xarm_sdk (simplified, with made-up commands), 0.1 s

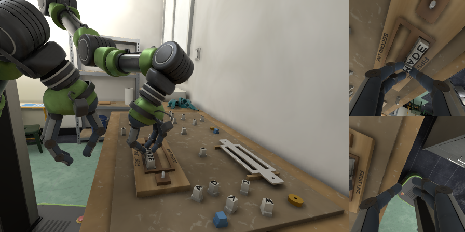R 404 -293 895, 0 0 -100, -72 -69 0, 21, tips 0 -19 145, 12 18 146, -12 18 146. L 536 -184 864, -2 30 -95, -77 -62 -18, 6, tips 0 13 145, 12 -13 146, -12 -7 145. Base. Camera 596 -625 1080, 2 96 -27, 100 0 7
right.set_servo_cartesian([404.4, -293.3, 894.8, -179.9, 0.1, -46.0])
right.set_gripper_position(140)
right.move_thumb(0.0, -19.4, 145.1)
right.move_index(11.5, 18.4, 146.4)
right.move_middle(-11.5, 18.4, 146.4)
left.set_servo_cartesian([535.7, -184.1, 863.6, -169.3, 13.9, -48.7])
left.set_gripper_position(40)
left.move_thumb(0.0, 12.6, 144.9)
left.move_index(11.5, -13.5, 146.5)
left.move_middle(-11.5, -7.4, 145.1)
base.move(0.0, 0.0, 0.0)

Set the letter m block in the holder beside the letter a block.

right.set_gripper_position(143)
right.move_thumb(0.0, -19.6, 145.2)
right.move_index(11.5, 18.6, 146.1)
right.move_middle(-11.5, 18.6, 146.1)
left.set_servo_cartesian([536.7, -184.3, 859.5, -169.3, 14.0, -49.7])
left.set_gripper_position(0)
left.move_thumb(0.0, 9.5, 144.0)
left.move_index(11.5, -9.2, 145.2)
left.move_middle(-11.5, -7.3, 145.2)
base.move(0.1, 0.2, 0.0)
